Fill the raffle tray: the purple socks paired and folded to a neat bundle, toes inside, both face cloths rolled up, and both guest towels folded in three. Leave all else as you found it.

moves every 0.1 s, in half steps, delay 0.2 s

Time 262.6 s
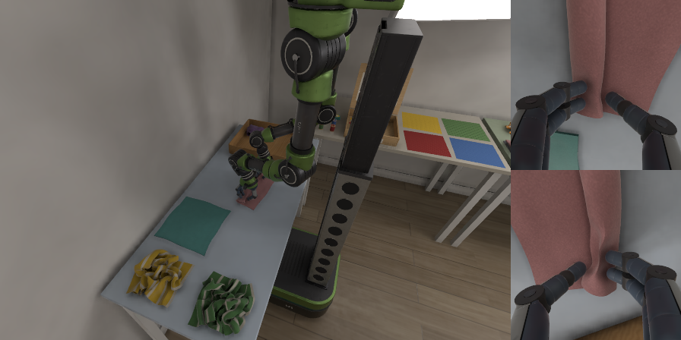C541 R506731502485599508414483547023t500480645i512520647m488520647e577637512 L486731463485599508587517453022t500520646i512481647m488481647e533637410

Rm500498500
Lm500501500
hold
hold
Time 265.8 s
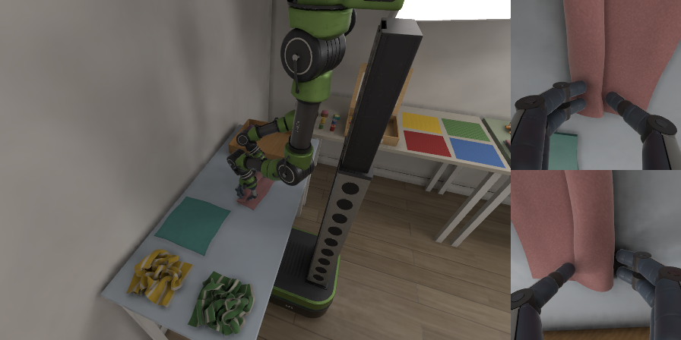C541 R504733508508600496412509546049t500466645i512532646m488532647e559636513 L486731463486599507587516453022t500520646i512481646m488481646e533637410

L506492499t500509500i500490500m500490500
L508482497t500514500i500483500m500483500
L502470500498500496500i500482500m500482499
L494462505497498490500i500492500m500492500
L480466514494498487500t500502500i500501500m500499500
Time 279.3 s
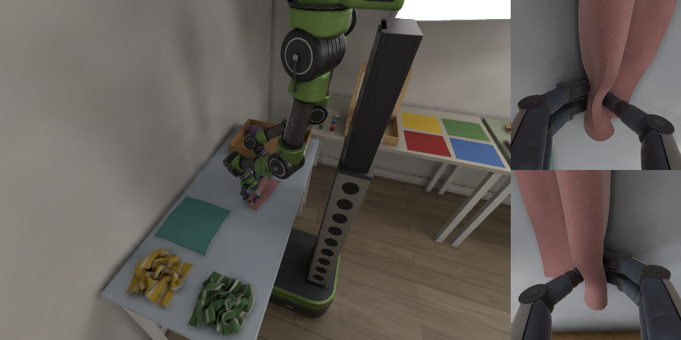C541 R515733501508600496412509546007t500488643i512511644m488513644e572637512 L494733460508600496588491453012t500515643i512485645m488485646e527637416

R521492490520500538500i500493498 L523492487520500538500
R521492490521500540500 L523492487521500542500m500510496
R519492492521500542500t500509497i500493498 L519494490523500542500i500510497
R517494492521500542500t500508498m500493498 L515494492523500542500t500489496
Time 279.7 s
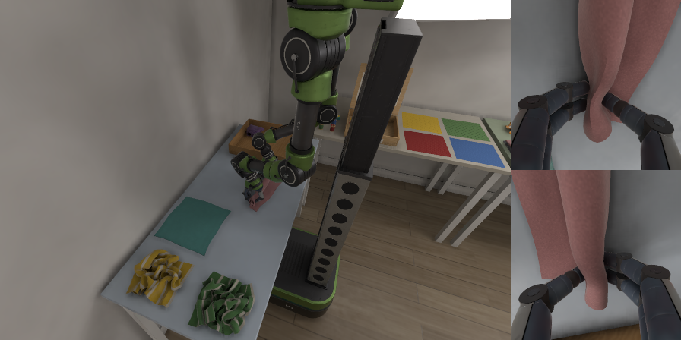C541 R518732500490599506412488546007t500488642i512512645m488513645e587637513 L496732458490599505588511454012t500514643i512485645m488485646e539637403

R515496492521500542500t500507498i500494498 L513494492523500542500m500511496
R513496492521500542500t500506498m500493498 L513494492521500542500
R513496494521500542500t500504499i500495498m500494498 L513496492523500542500t500489496
R515496492521500542500t500502500i500496499m500495498 L513498492523500542500
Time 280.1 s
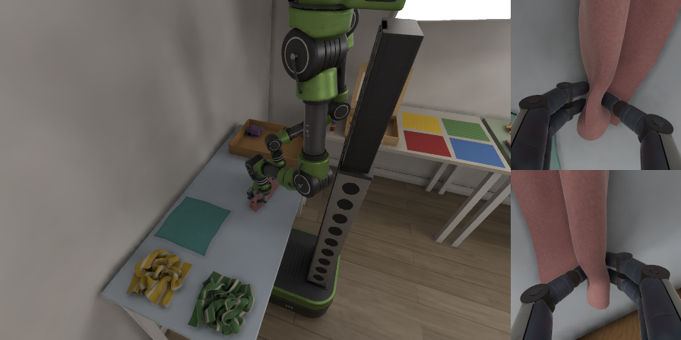C541 R520731499467592519418462543007t500489643i512513646m488514646e599634520 L498731457466593517582538457011t500513643i512485646m488485646e546634389

R515498492521500542500t500501500i500497499m500496498 L515498492523502542500t500490496m500511496
R515498492521498542500t500500501i500498499m500497499 L515498492521502542500t500491497
R515500494519498542500t500500501i500499500m500498500 L513500492521502542500t500493498i500509497m500510497
R513500494519498540500t500500501m500499500 L513500492523500540500
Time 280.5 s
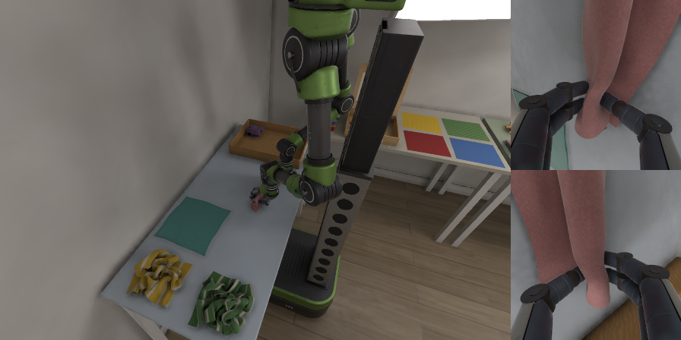C541 R522730498446578530430438536009t500487644i512513646m488514646e600632531 L500730456445579528570562463010t500512643i512484646m488484647e545631377

R509500495511500529500 L509500495517500526500t500494498
R504500496506500515500 Li500508497m500510496
Rt500501500 Lt500496499i500507498m500509497
Ri500499500 Lt500497499i500506498m500508497
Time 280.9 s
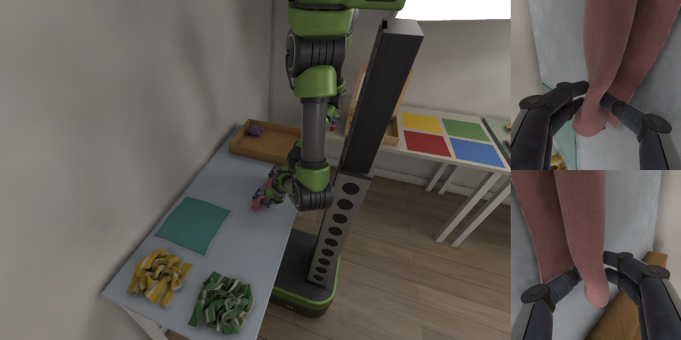C541 R523730497431562537445422529011t500486645i512514646m488514647e594631538 L502730456431563536556578471010t500512643i512484646m488484647e537630372

L502500500500500502500t500497500m500507497
Lt500497500i500505498
Lt500497500m500506498
Lt500497499
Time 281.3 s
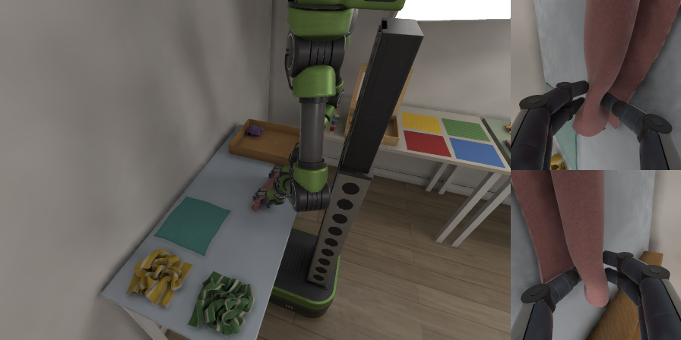C541 R523730497430561537446421529012t500486646i512514647m488514647e594632538 L502730455430562536555579472012t500513644i512484647m488484647e536630372

Lt500498499
Li500503499m500505498
Lt500498500
Rt500501500
Lt500496499i500504499
Lt500496499
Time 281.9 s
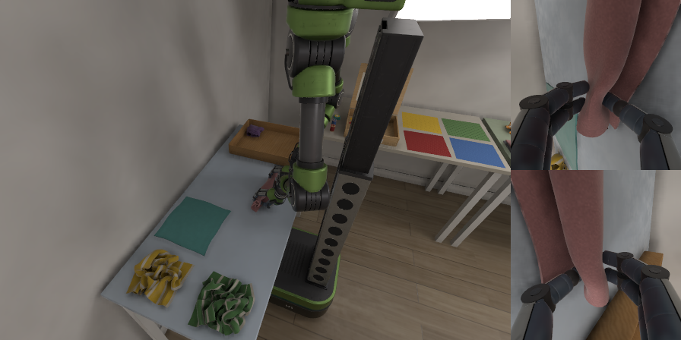C541 R523730497430561537446421529012t500486646i512514647m488514647e594632538 L502730456430561537554579472013t500515645i512484647m488484647e536630372

Lt500497499i500503499
Lt500498499m500504499
hold
R502498500497500494500t500500499 L502498498495500494500t500499500i500502499m500503499
R504496500490500481500t500498500i500501500m500501500 L502494496490500483500t500501500i500500499m500501499
R506494499485500472500t500496500i500503500m500503500 L506494495485500472500t500503501i500498500m500499500
R510496497482500466500i500504500m500504500 L507496495484500466500t500503500m500498499
R512498497482500464500t500497500 L512498497482500462500i500499500
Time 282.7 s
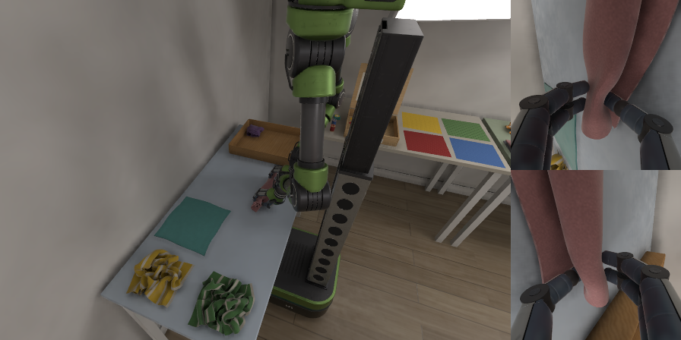C541 R524730497434567535441426531014t500484646i512515647m488515647e598631536 L502730455434566534559575469016t500517645i512483646m488484647e540630372

R509500495480500462500 L512500497479500460500i500499500
R507502495479500460500 L510502497479500458500
R506504495477500458500 L508504497479500458500
R504504496477500458500t500501500 L506504497479500458500
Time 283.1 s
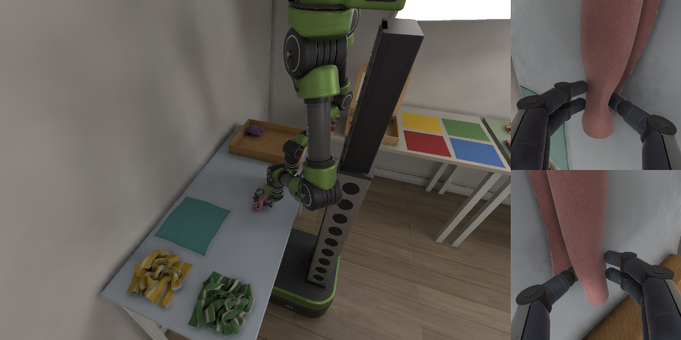C541 R526730496450583526427444539021t500480646i512518647m488518647e603631529 L504730454450583526573556461021t500520645i512482647m488482646e547631378

R504504496479500460500 L504504500479500460500
R502502498482500464500 L502502500482500464500
R502498500482500466500 L500498500482500466500i500501500
R500496500485500474500 L500498500485500474500t500499500m500501500
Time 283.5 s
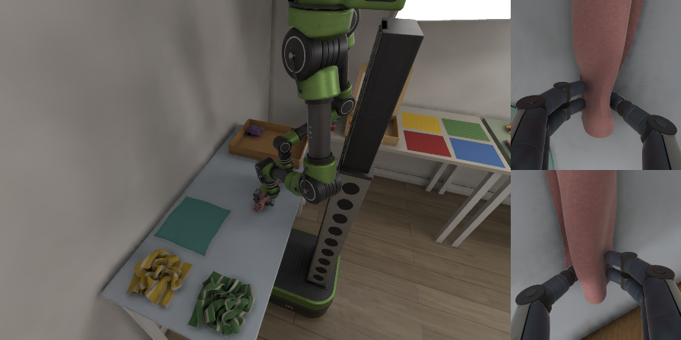C541 R527731495472595515416468544021t500481646i512518647m488518647e600634520 L506731453472595515584532456021t500520645i512481647m488482646e547634389

L500498500490500483500
R500498500497500492500
hold
R502500498 Li500501500
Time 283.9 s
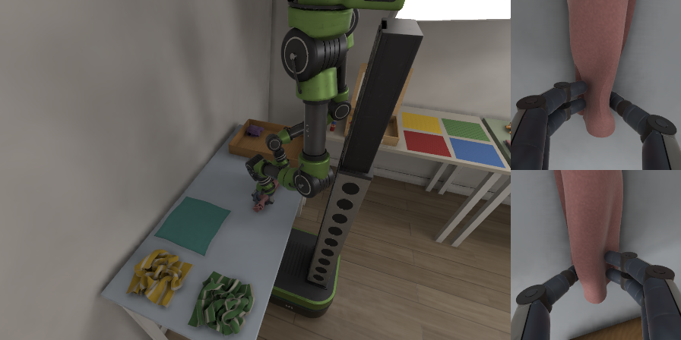C541 R527731495485599507413484546021t500481646i512518647m488518647e596635516 L506731453486599508587516454020t500519645i512482647m488482646e544636395

Lt500499500
Rt500505500i500495500m500495500 Lt500495500i500505500m500503500
R502500500502500502500t500506500i500494500m500494500 L500500500500500504500m500504500
R502500500505500506500 L500500500503498506500t500495500i500505500m500504500
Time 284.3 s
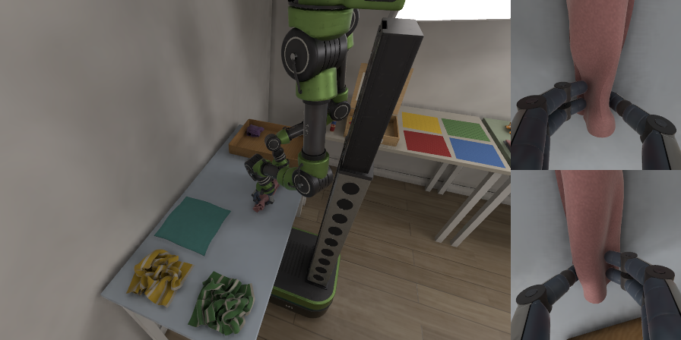C541 R528731495486599507413485546020t500481646i512518647m488518647e595635516 L506731453486599507587515454020t500519646i512482647m488482646e544636395

R504500500505500509500t500507497i500494498m500494498 L502498498505498509500m500505500
R504498498508500513500t500513494i500490496m500490496 L504498498508498513500t500493497i500506498m500505498
R504496498510500519500t500513495i500490496m500490496 L504496498510500519500t500486494i500511496m500510496
R504492498513500527500t500510496i500492497m500492497 L504494498513500527500t500484493i500513495m500512495
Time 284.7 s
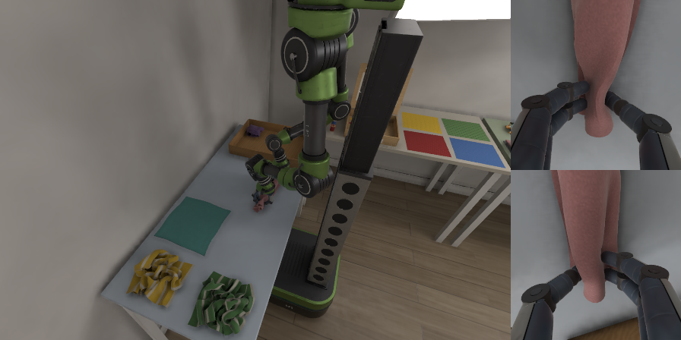C541 R528731495483598509413481546010t500486645i512513647m488514647e597634518 L506731453483598509587519455014t500516646i512485647m488484647e545635392

R502486500516500532500 L502486498516500532500
R500480502518500534500t500508497 L500478500518500534500i500512495
R494472503518500536500t500507498i500494498m500493498 L494472503518500536500
R489470505518500536500 L489470505518500536500
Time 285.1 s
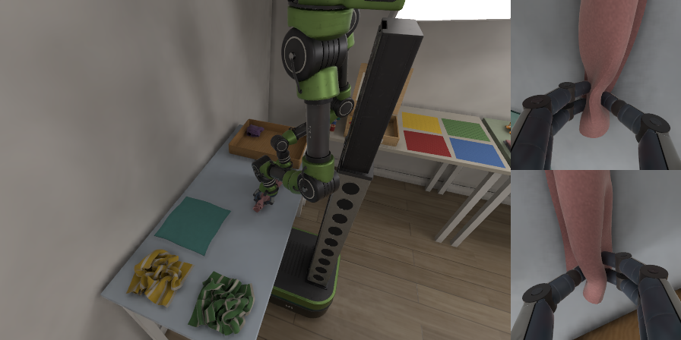C541 R528729495468593517417464543007t500489644i512512646m488513646e602632524 L506729453468593516583536457009t500512644i512486647m488485647e548633383

R483472510518500536500t500506498 L481472508520500536500
R477476513518498536500t500505498i500494498m500493497 L477476513520502536500
R473486513518498536500t500503499i500495498m500494498 L474484515518502536500
R469494514516500534500i500496498m500495498 L472496515518500534500
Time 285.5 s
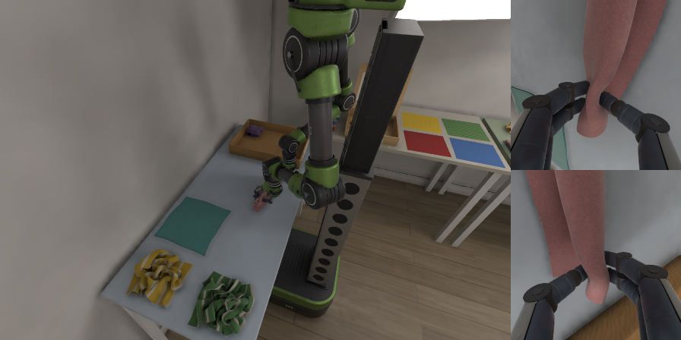C541 R525724496450582527427443538007t500489644i512513647m488514647e604630532 L503724454449582526573557462008t500511643i512486647m488484647e547630374

R469506514514500531500t500502499 L470508516515500528500
R470516516511500525500t500502500m500495498 L472516515513500525500
R475526513510498519500 L473524513510500519500
R479528512508500513500t500503499i500495498 L477528511508500515500
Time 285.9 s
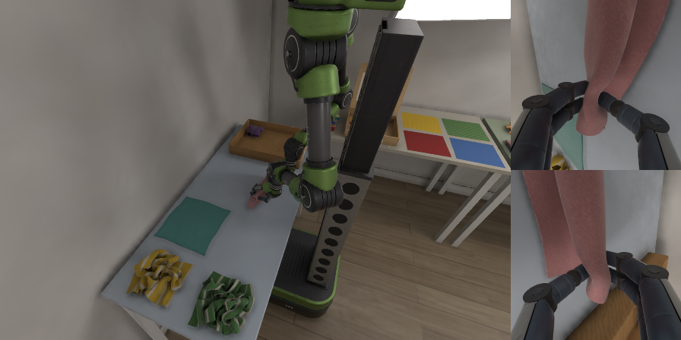C541 R520724499435568534440427532008t500489644i512514647m488514647e601631535 L498724457435568533561573468008t500510643i512485647m488484647e544630373

R485528510505500507500m500494498 L483528508
R487522508t500503499m500495498 L489522505
R493514505500500502500 L493514505
hold
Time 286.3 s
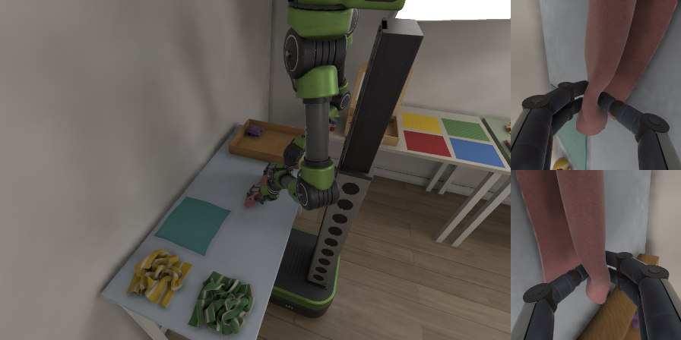C541 R516728501431562537445421528008t500489644i512513647m488514647e599632532 L494728459430562536555579472007t500509643i512485647m488484647e543631377

R500502500
hold
hold
hold
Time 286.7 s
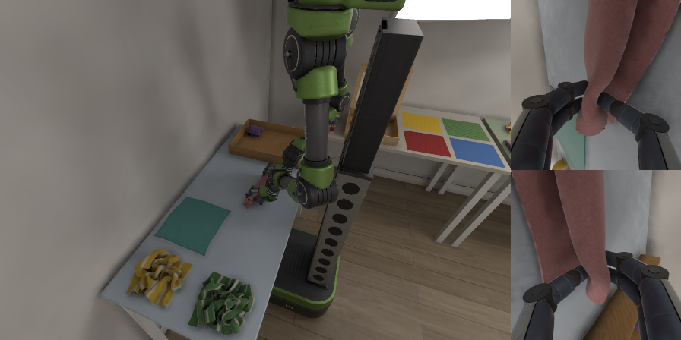C541 R515730502430561537446421528008t500489644i512513647m488514647e598632532 L493729460430561536555579472007t500509643i512485647m488484647e543631378

R500490500500498500500 L502490500500498500500
R498480502500494500500 L502480500500496500500
R496466502500490500500 L502466500500492500500
R494454505500488500500 L500454500502488502500
R490448503500486500500 L500448500502488502500
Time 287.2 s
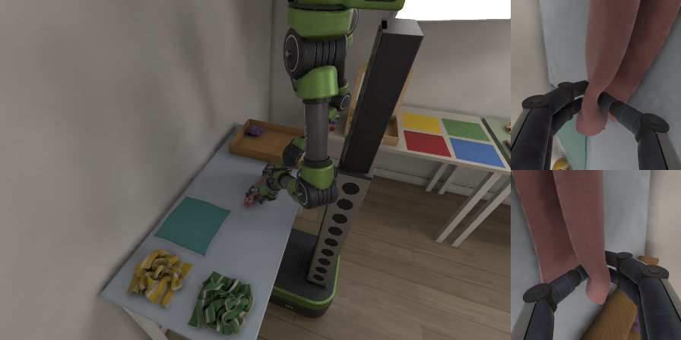C541 R515727502429562535445421527008t500489644i512513647m488514647e600631532 L493727460429562535555579473007t500509643i512485647m488484647e543631376

R491446505500488500500 L500446500500488500500
R486446504 L498446502500492500500
R487446506500496502500 L496448500
R483446506 L492448501
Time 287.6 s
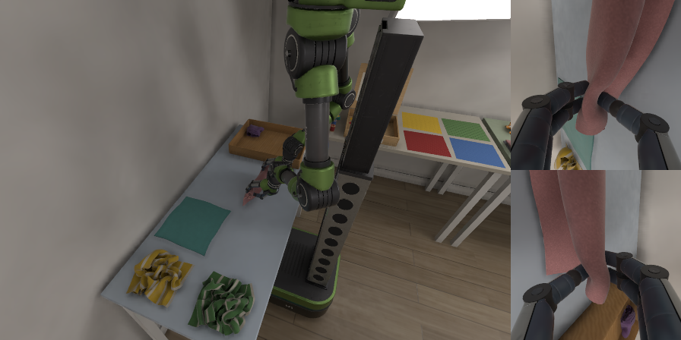C541 R513718502427562530443421523008t500489644i512513647m488514647e606629533 L493718460427562530557579477007t500509643i512485647m488484647e543630373

R483448506 L490448503
R481448506 L488448503
R481450506502500500500 L488450503
R481456506 L488456503
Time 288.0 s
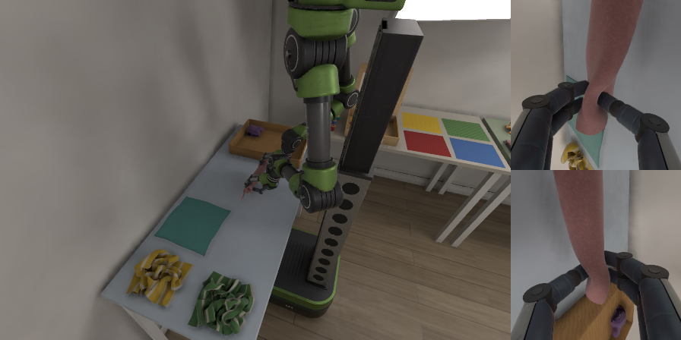C541 R510709503427562529443421523008t500489644i512513647m488514647e609628532 L492709460427562530557579477007t500509643i512485647m488484647e545629371

R485466506 L490466503
R491480505 L494480501
hold
hold
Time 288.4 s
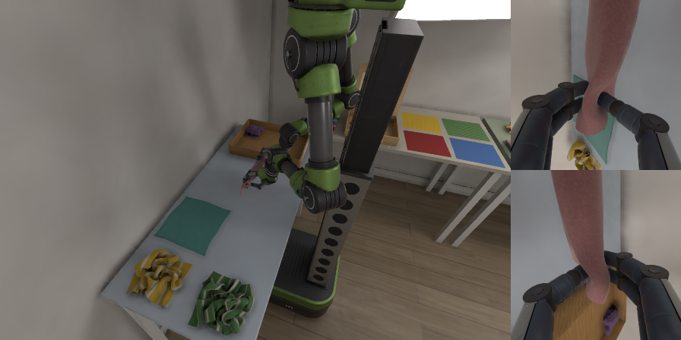C541 R507703504427562529443421523008t500489644i512513647m488514647e610628530 L490703461427562530557579477007t500509643i512485647m488484647e546628370

R500498500 L500498500
hold
hold
hold
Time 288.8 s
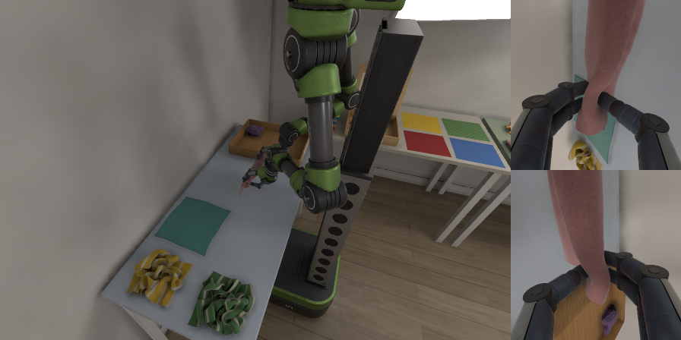C541 R507702504427562529443421523008t500489644i512513647m488514647e610628530 L490702461427561530557579477007t500509643i512485647m488484647e546628370

hold
hold
hold
hold
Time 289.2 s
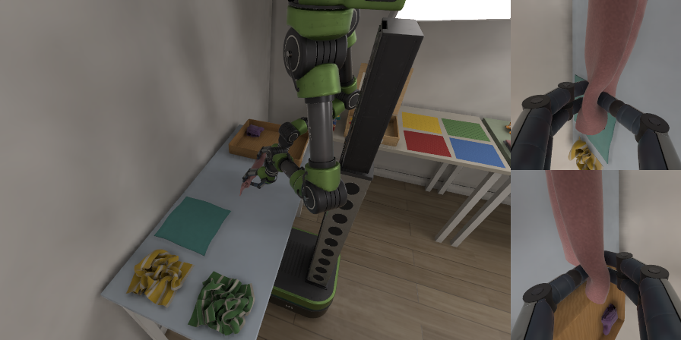C541 R507702504427561529443421523008t500489644i512513647m488514647e610628530 L490702461427561530557579477007t500509643i512485647m488484647e546628370

hold
hold
hold
hold
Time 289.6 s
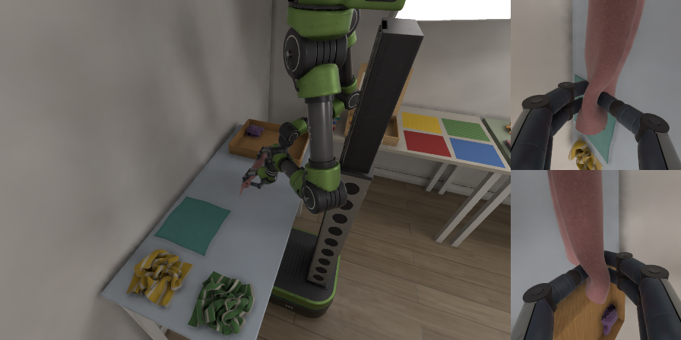C541 R507702504427561529443421523008t500489644i512513647m488514647e610628530 L490702461427561530557579477007t500509643i512485647m488484647e546628370

hold
R496508500498500496500 L494508503500498496500
R490518503497500492500 L489518505497498492500
R483532506494500487500 L481532508494498487500
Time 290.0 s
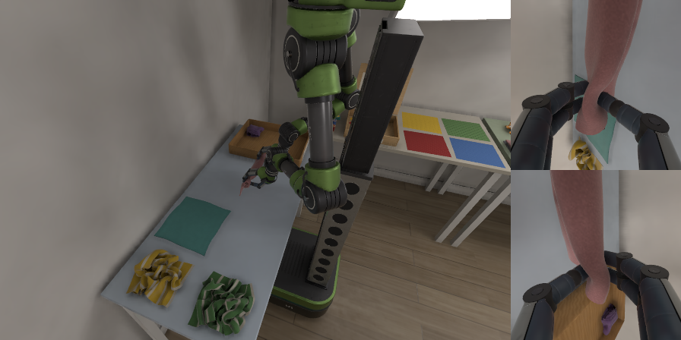C541 R507703504427562529442421523008t500489644i512513647m488514647e610628530 L490703461427562530557579477007t500509643i512485647m488484647e547628371

R475542509492500483500 L475542511494500483500
R469546512492500479500 L471546513492500479500
R467548514491500477500 L467548514491500477500i500513495
R465548514491500475500 L465548514489500475500t500490496
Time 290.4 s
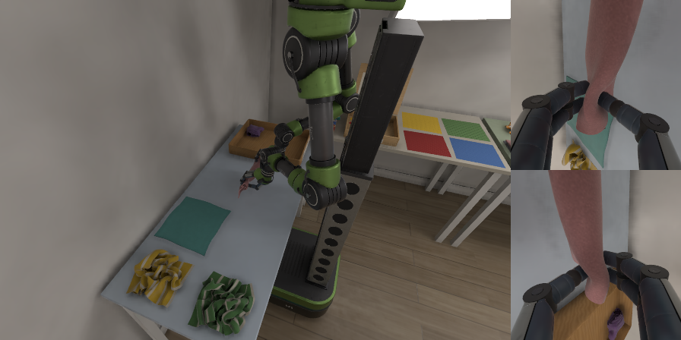C541 R503709506433569526436428526008t500488645i512513647m488514647e606631523 L486709463433569527564572474008t500510643i512485647m488484647e549631379

R463548514489500473500i500496499 L463548514489500473500
R461548514489500471500 L461548514489498471500
R461546514489500471500 L461546514491498471500t500490496i500512495
R461542514489500473500t500503499 L461542514491500473500m500512496
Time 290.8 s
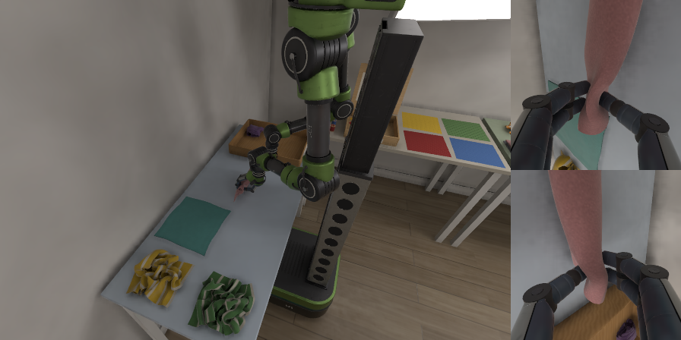C541 R497718508445580522425440530008t500488645i512513647m488514647e595635515 L480718465444580522574560470008t500511644i512486647m488484647e546635392

R461538514491500473500 L461540514489500473500m500511496
R463536514491500475500 L463536514489500475500t500490496i500511496
R463534514491500475500i500497499 L463534514489500475500
R465530514491500477500t500503499m500497499 L465530514491500477500i500510496
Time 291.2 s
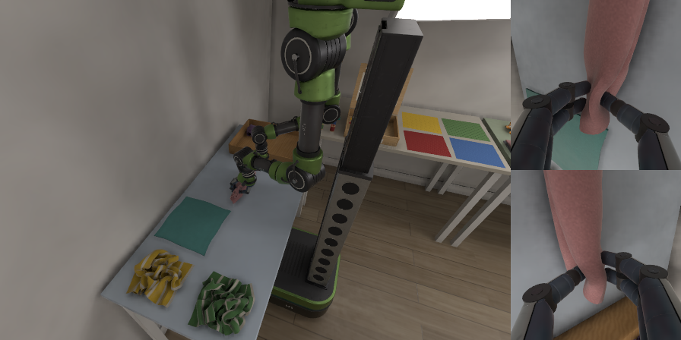C541 R491725510458589517417455533009t500487645i512512647m488513647e580637512 L473725468458589517583545467008t500511644i512487647m488485647e537637405

R467526514492500479500 L467526514492500479500t500490496
R469522512494500483500i500498499 L469522512494500483500m500509497
R473518511494500487500 L473518511494498487500t500490496i500509497
R477512509497500490500 L479514508497500490500
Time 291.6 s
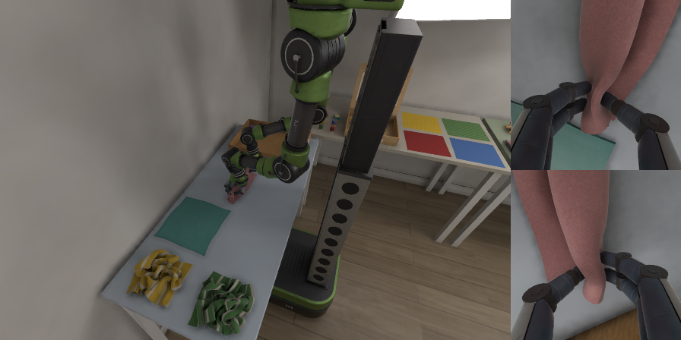C541 R485731513470595512412467535009t500487646i512512646m488513647e565637512 L468731470470594512588533465009t500512645i512487646m488485647e527637415

R483508506497500494500 L485508506497500494500t500491496
L490504501498500496500
R498500502500500498500i500497500 Li500508497
R500500500m500496499
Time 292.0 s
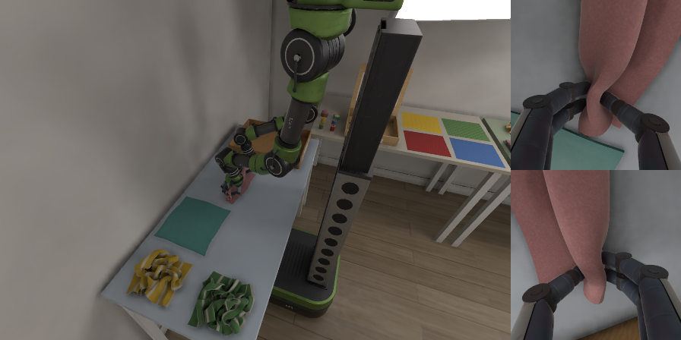C541 R481733514474596510411472535009t500487646i512512646m488513647e558636512 L464732471474596511589528465009t500512645i512487646m488485647e521636420

Rt500504498i500497499 Lt500490496i500509497
Rm500497499 Lt500489496
Rt500503499i500498499 Lm500510497
R502498500503500506500t500504499 L502500500503500506500
R504498500506500513500t500506498i500497499m500496498 L502498498506500515500m500509497
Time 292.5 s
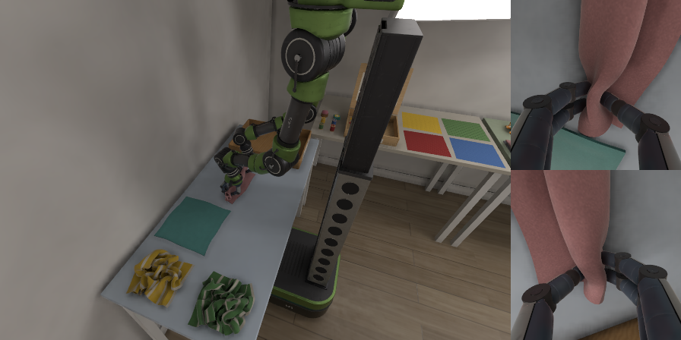C541 R481733514474596510411472535009t500487645i512512646m488513647e557636512 L464733471474596510589528465009t500512645i512487646m488485647e521636420

R508498497511500525500 L506498495509500525500t500490496
R512498497514500533500 L509498495512500535500t500491496i500508497
R514498496514500539500 L511498495515500541500m500508497
R514496496515500543500i500496499m500495499 L513498494517500542500t500492497
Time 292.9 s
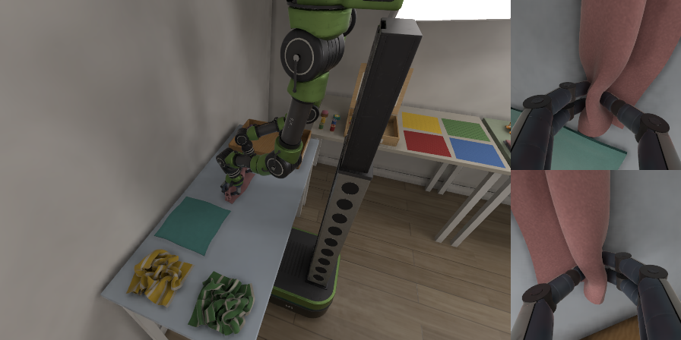C541 R482733514466593514413463534008t500487645i512512646m488513646e565637512 L464732471466593513587537466009t500512645i512487647m488485647e527637415

R512496497517500544500t500505498 L511498495517500542500t500492497
R511498495517500544500m500494498 L511498495517500542500t500491496i500510496m500510496
R511500495517500544500 L512500497517500542500
R513500494517500542500t500504499m500495498 L511500495517500542500
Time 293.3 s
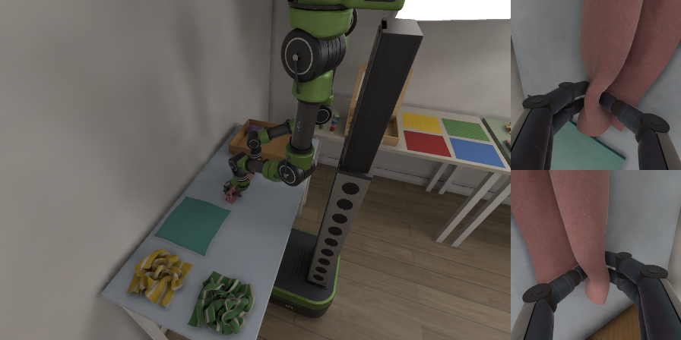C541 R483732514445580522425441530008t500488645i512513647m488514647e578637512 L466732470445581521575559470009t500511644i512486647m488484647e536637406

R512498497512500535500t500503499i500496498 L511500495514500537500t500491497i500510496m500511496
R508498497507498523500 L508498497t500490496i500511496
L504498500m500512495
L502500500502500504500
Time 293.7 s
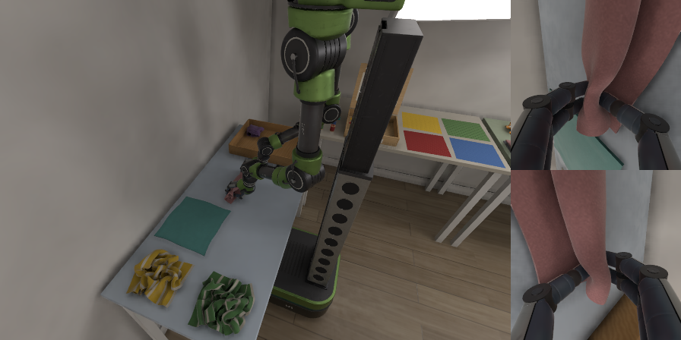C541 R484731513429564529441423524008t500489644i512513647m488514647e586637514 L467732470428564528559577476007t500510643i512487647m488484647e540637400

Rt500503499
Rt500504499i500495498m500494498 Lt500491497
Lm500511496
R502500500500500498500 L502498498500500498500t500492497i500510496
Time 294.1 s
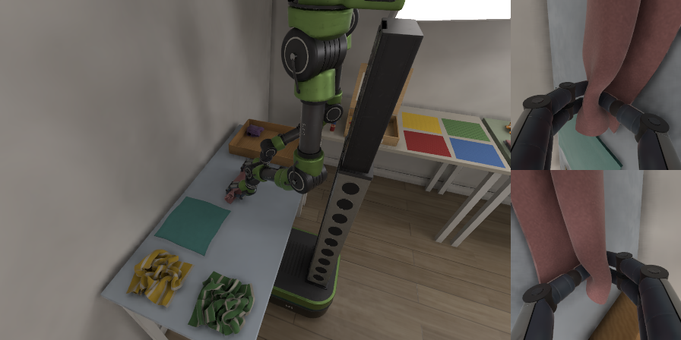C541 R484731513426561529443421523008t500489644i512513647m488514647e587637514 L467732470426561529557579478007t500510643i512487647m488484647e541637399

R504498498497500490500t500499500i500498499m500497498 L502496498497502490500t500497499i500506498m500507497
R504496498494500483500t500492501i500505500m500504499 L502494500494502483500t500507501i500497499m500499498
R502496498491502477500t500488501i500509500m500508499 L502494500491502477500t500513502i500491500m500494499
R502496500491502473500t500489501i500509500m500509500 L502494500489500473500t500513502i500491500m500493500
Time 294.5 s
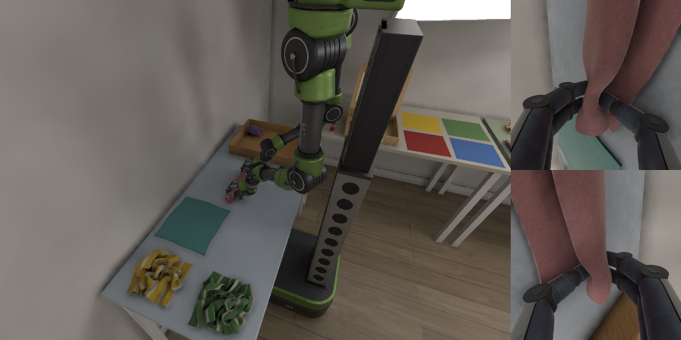C541 R485731513428564528441423524009t500488644i512514647m488514647e586637513 L467731470428564528559577476009t500511644i512486647m488483647e541637400

R506496497488502469500m500506500 L506496497486500469500t500510501i500493500m500494500
R511496495486500465500t500494501 L511496495486500465500i500497500m500498500
R517498494486500461500i500501500 L517498494486500461500
R517498494483500460500 L519498492483500460500t500504501
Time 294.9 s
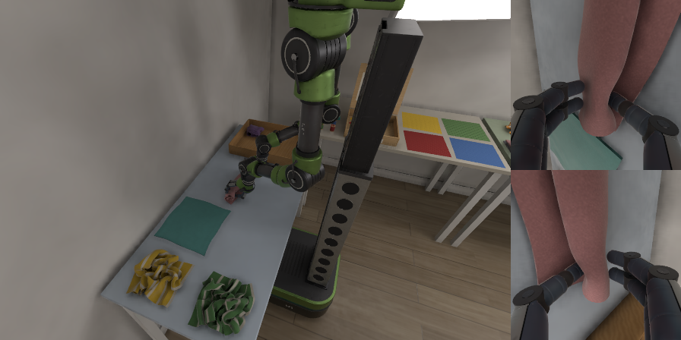C541 R485731513440576524429435528028t500478645i512523647m488523647e582637512 L468731470440576524571565471028t500523645i512477647m488477647e538637404

R517500492483500458500t500496500 L517498494483500460500
R515500492483500460500 L517500494483500460500
R515500494486500465500 L513500494486500465500
R514500496491500473500 L512500497489500471500t500501500
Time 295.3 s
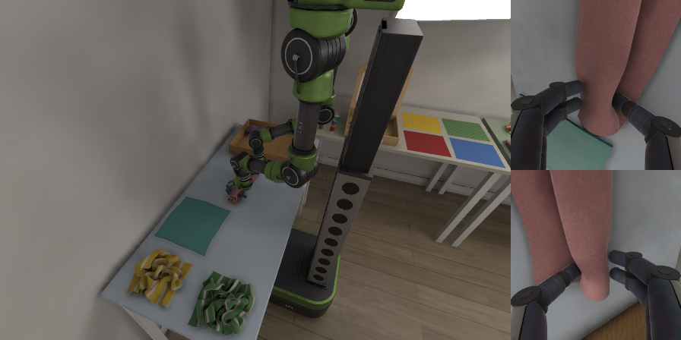C541 R489731511460590516416457534032t500475645i512523647m488523647e573637512 L471731468459590516583544466032t500526646i512477647m488477647e533637410

R510500497494500483500t500502499i500497499m500498499 Lt500500499
Rt500507499i500494499m500495499 L506500497t500498500
R502498498t500511497i500492498m500492498 Lt500498500
Rt500510497i500492498m500492498 Lt500497499i500502499m500502499
